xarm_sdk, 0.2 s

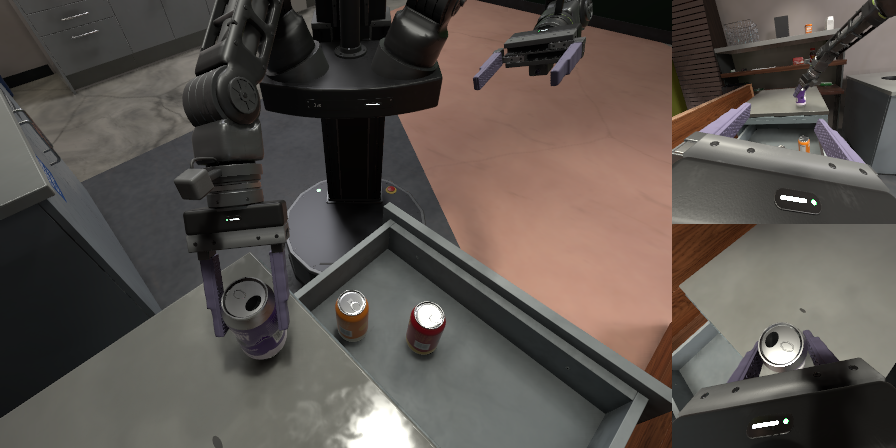R 777 -102 332, 65 9 -76, 14 -99 0, 65. L 389 286 438, 81 -58 -7, -57 -75 -33, 110. Camera 967 33 729, -66 -7 -75, -5 100 -5
right.set_servo_cartesian([777.2, -101.9, 332.0, 179.8, -40.9, 8.1])
right.set_gripper_position(502)
left.set_servo_cartesian([388.7, 286.2, 438.1, -101.9, -70.0, -114.6])
left.set_gripper_position(850)

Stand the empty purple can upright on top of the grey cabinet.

right.set_servo_cartesian([777.4, -102.5, 325.1, 179.7, -40.8, 7.6])
right.set_gripper_position(469)
left.set_servo_cartesian([388.8, 286.3, 438.2, -101.8, -69.9, -114.7])
